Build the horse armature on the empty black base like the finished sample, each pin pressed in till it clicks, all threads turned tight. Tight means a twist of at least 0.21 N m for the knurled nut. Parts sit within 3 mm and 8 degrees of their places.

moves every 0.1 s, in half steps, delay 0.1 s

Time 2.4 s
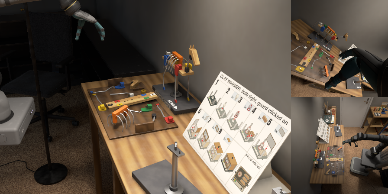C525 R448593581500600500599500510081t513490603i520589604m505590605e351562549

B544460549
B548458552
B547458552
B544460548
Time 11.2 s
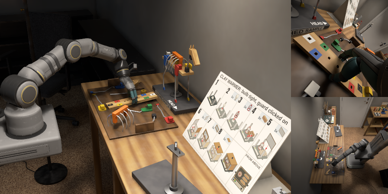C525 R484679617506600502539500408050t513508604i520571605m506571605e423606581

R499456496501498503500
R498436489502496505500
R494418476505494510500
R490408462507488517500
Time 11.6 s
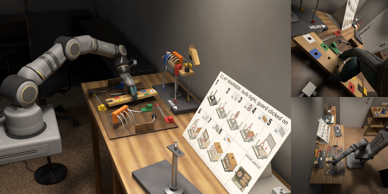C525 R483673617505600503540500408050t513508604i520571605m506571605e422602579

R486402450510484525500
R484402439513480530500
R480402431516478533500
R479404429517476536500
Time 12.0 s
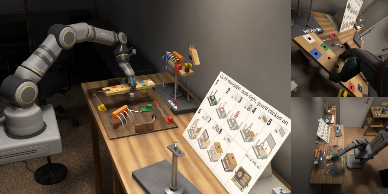C525 R481657609492599508547511412050t513508604i520571605m506571605e420587570

R477406428516476538500
R480408427517474536500
R482412426516474533500
R488418421519472530500
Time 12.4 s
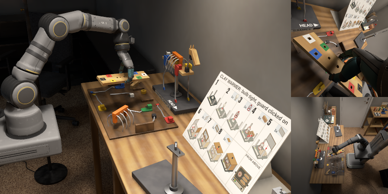C525 R476640597470594515555530422050t513508604i520571605m506571605e417575556

R491426418520472526500
R497434414524470521500
R499442415525470518500
R503452422525472513500
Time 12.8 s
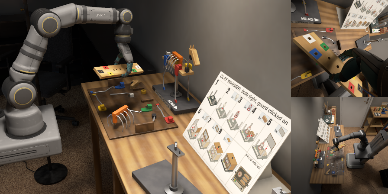C525 R474627584452586519561548437050t513508604i520571605m506571605e413569546

R503460433522476510500
R502472452516482508500t503529494m499485497
R501480468511488506500
R502490484
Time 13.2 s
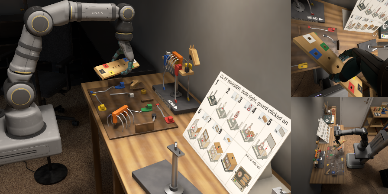C525 R474619572443579523565560454050t513508604i520571605m505571605e410566539

hold
hold
hold
hold
hold
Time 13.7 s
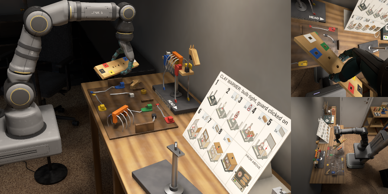C525 R474618570442578523566562457050t514508605i520571605m505571605e410566538

hold
R500500500
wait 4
Rt501529494 B507494500
B518483500
B530471499
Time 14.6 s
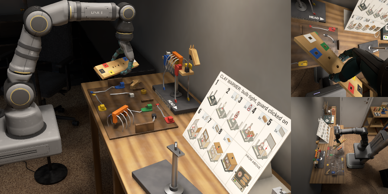C525 R474618570442578523566562457050t514508605i520571605m505571605e411566538

B537465499
B538464499
B533470499
B523479499
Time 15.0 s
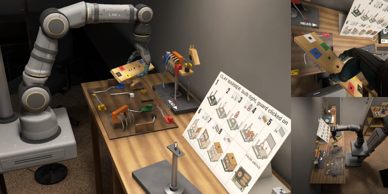C525 R495618561442578523565562457050t514508605i520571605m505571605e432566529

hold
hold
hold
Rt500529494
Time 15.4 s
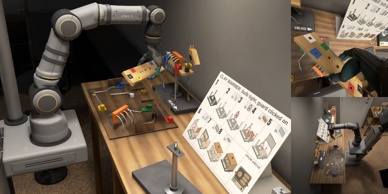C525 R500618558441578523565562457050t514508605i520571605m505571605e436566527

hold
hold
hold
R501498492501498498500
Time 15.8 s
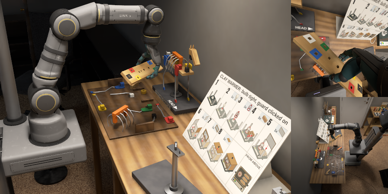C525 R499618559442578523565562457050t513508604i520571605m505571605e435566527

R505496481503494497500
R507492462506488494500
R511488446510482491500
R515484424514476486500
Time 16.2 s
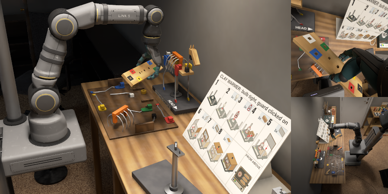C525 R500618555442579522569561461050t512508604i520571605m505571605e434566526

R516480410516470485500
R518478398519466483500
R519478394519466482500
R520480392519466482500
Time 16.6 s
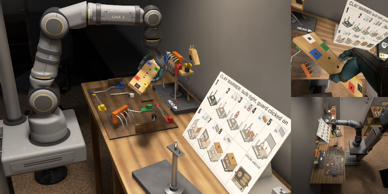C525 R503614539446582521580557481050t512508604i520571605m505571605e429564522

R520478392519464482500
R520480390519464482500
R522482391518464481500
R524490392514466478500
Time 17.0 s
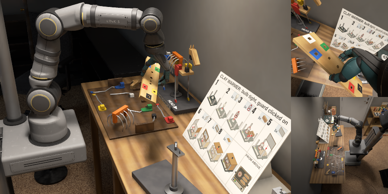C525 R507611521452585520587548505050t512508604i520571605m505571605e429564518

R528496393511466476500
R533510391503468474500
R539520391500470470500
R543532392494472468500
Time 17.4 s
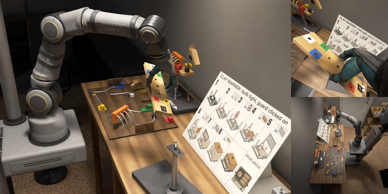C525 R512611501461591516591534525050t512508604i520571605m505571605e434565514

R545538393491474465500
R546542391490474464500t503528494
R545542393490474464500
R543544399491476467500
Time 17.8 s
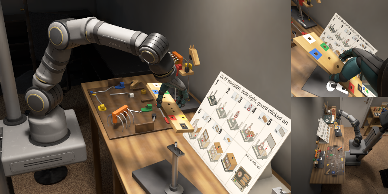C525 R521618482479597507591517539050t513508604i520571605m505571605e441569508

R539544410492478469500
R532546429492482474500
R523544447494486481500
R514538467496492488500
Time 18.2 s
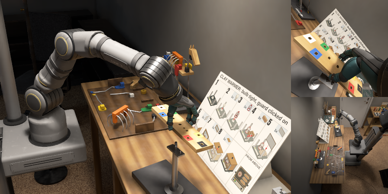C525 R528626467496600501587503550050t513508604i520571605m505571605e447574500

R508530484
R504522495
R502512501
hold
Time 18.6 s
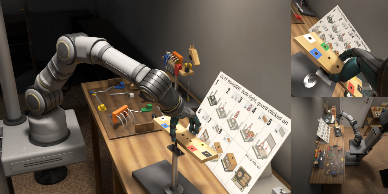C525 R529631463500600500586500552050t513508604i520571605m505571605e449577497

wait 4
R499500502
hold
hold
hold
R496498499
R491498495
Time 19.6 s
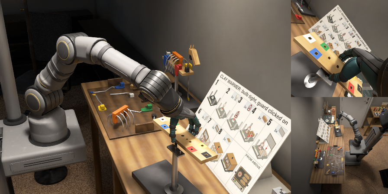C525 R529632464500600500586500552050t513508604i520571605m505571605e449577497

R483498489501500498500
R479500486
R479504486499500497500
R483508489
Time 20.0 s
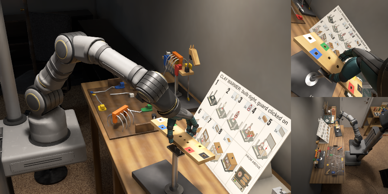C525 R527632462500600500586500552050t513508604i520571605m505571605e447576497

R489510494
R496510499
hold
R502504501
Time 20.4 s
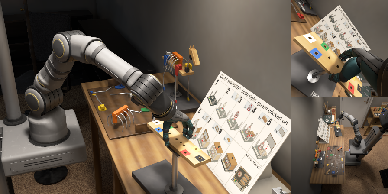C525 R524633461501600499586499552050t513508604i520571605m505571605e446575497

hold
hold
R500502500
R500506500
R500512500t500529494m500486497
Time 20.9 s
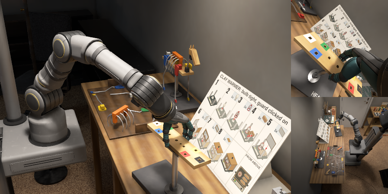C525 R524634461501600499586499552050t514508604i520571605m505571605e446575496

R502518501
R502520501
R502520501
R500520500
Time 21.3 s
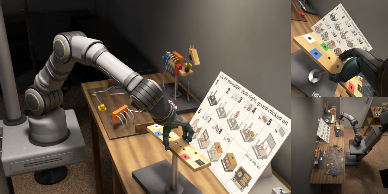C525 R524636461501600499586499552050t513508604i520571605m505571605e446575496

R501520498
R501508498
hold
R502500501
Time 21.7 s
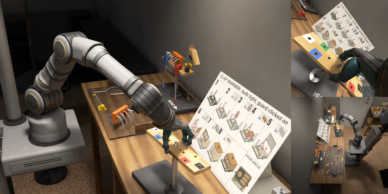C525 R524639461501600499586499552050t512508604i520571605m505571605e447576496

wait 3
R501500498500502500500
hold
Rt503529494
hold
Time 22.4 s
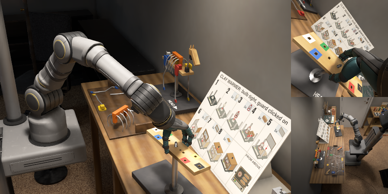C525 R524639461501600499586499551050t512508604i520571605m505571605e447576496

hold
R502500501
R502500501500502500500
hold
hold
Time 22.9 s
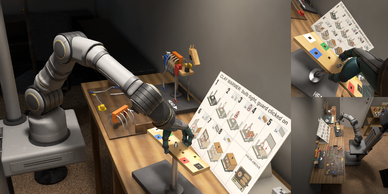C525 R524639460501600499586499551050t514508604i520571605m505571605e447576496

hold
R500500500500498500500
R500500500500496500500
hold
hold
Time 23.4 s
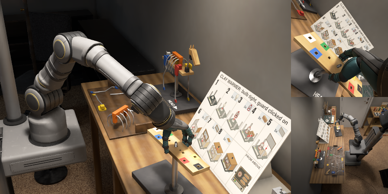C525 R524639460501600499586499551050t514508604i520571605m505571605e447576496

hold
R502500501500498500500
hold
hold
hold
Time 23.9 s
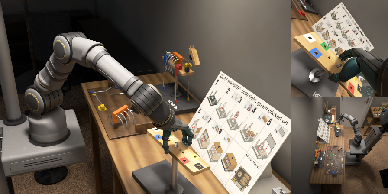C525 R524639460502600500585499552050t514508604i520571605m505571605e447576496

Rt500515499i499492500m500493499
Rt499500500i500499500m500499500
Rt500499500i500501500m500501500
Rt500499500i500502500m500502500
Rt500499500i500502500m500502500
R500500500t500498500i500503500m500503500
Rt500492500i500508500m500508500
Rt499493500i500507500m500507500
Rt499496500i500504500m500504500
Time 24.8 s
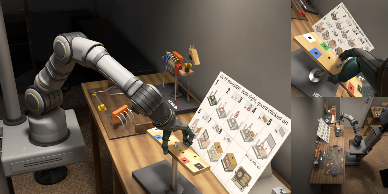C525 R524639460501600500585499552065t514500605i520578605m505577605e447576496

hold
hold
R500496500t500501500
R500490500
R500482500
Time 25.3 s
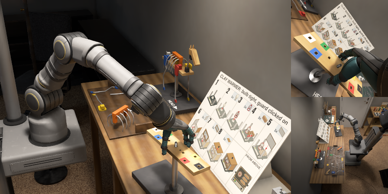C525 R524639460501600500585499552069t513499605i520580605m505580605e447576496

R502474501
R501466503
R502460501
R500460500
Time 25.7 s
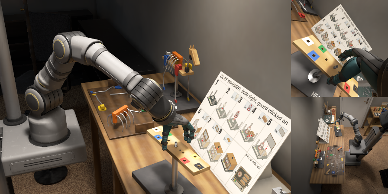C525 R524635460502600499585499552068t513499605i520580605m505580605e446575496

R500466500
R500474500
R499484502
hold
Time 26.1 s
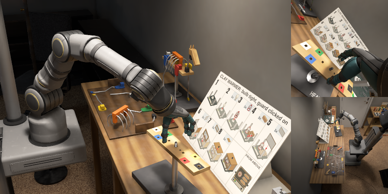C525 R524629460501600500585499552068t513499605i520580605m505580605e446575497

hold
R502498501
hold
hold
R503502510500498500500t500505500i500494500m500494500
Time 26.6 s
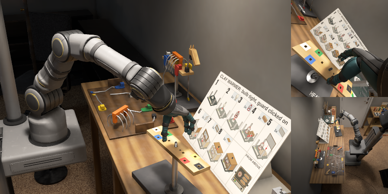C525 R524628460502600500585499552068t513499605i520580605m505580605e445575497

R506502519500494500500t500511500i500489500m500489500
R510504542500490500500t500512500i500488500m500488500
R514506562500484500500t500502500i500499500m500499500
R516510591500480500500t500511499i500495500m500495499
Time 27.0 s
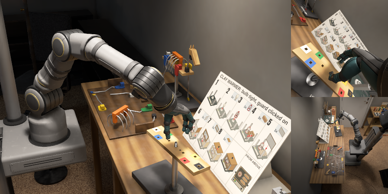C525 R525629465502600500583499556048t513509605i520569605m505569605e445574497

R517514611499476502500t500502500i500497500m500497500
R518516626499474502500t499500500i500499500m500498500
R516518631499472502500t500509498i500494499m500494499
R513520634502472501500t499500500i500499500m500499500
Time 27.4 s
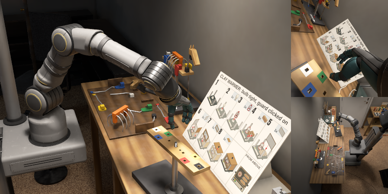C525 R528631484501600499574500567043t513512605i520567605m505567605e444572503

R509522635502474501500t501510498i500494499m500495499
R503522633500476500500t500496501i500501501m500502501
R499522633500476500500
R497522633500476500500
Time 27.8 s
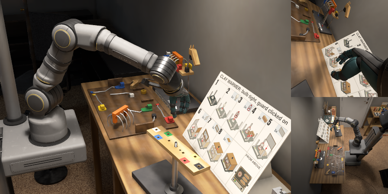C525 R529635507501600500563500578035t513517604i520564605m505564605e443570509

R495524632502476501500i500501500m500501500
R492524633502478501500
R490524633500478500500
R487522631500478500500
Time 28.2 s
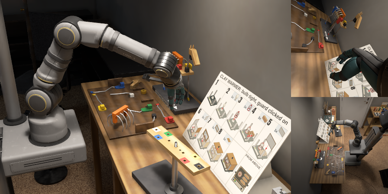C525 R528639531500600500551500586040t513513605i520566606m505566605e443569514

R485524631500478500500
R480526631502478501500
R477526630500478500500
R473526628500480500500
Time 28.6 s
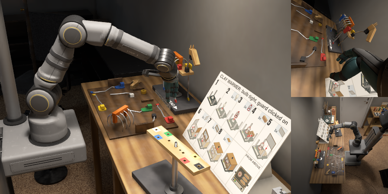C525 R525644554500600500539500592041t513513605i520566606m505566605e444570519

R473526628500480500500
R473526628502480501500
R473526628502480501500
R469528627502480501500
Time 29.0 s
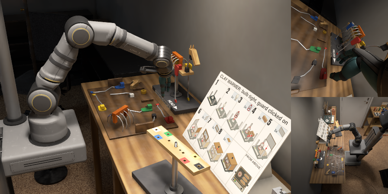C525 R520649576500600500528500596041t513513605i520566606m505566605e447572524

R467528626501480498500
R461530624501480498500
R459530626501480498500
R458530623502482501500
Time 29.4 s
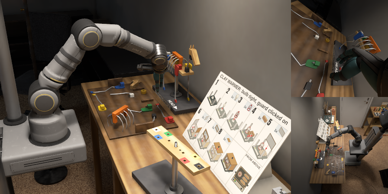C525 R514654599500600500515500599041t513513605i520566606m505566605e452576532

R458530623502482501500
R456532622502482501500e511544570
R456532622500482500500
R457534619500482500500
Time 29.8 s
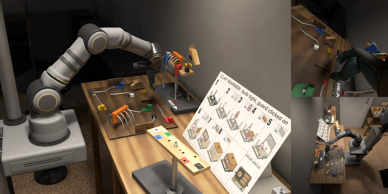C525 R506659621500600500504500600041t513513605i520566606m505566605e455583543

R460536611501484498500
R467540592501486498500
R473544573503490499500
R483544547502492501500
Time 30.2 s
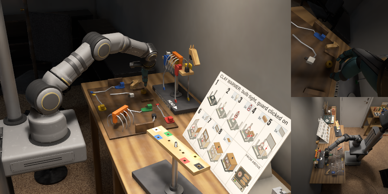C525 R499666640500600499495501600041t513513605i520566606m505566605e456594555

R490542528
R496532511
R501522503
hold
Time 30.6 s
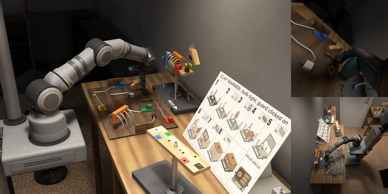C525 R497673645499600500492500600041t513513605i520566606m505566605e457601560

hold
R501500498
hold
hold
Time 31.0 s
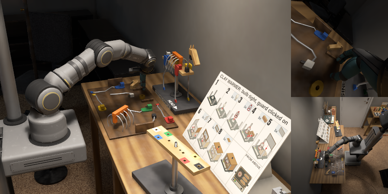C525 R497674645500600500492500600041t513513605i520566606m505566605e457602560

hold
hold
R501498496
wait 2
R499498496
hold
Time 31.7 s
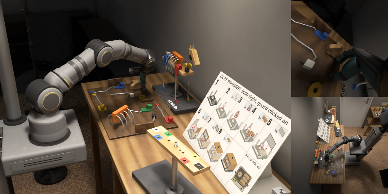C525 R497674645500600500492500600041t513513605i520566606m505566605e457602560

hold
R504490495498502499500
R505484491498506499500
R509470482496514501500
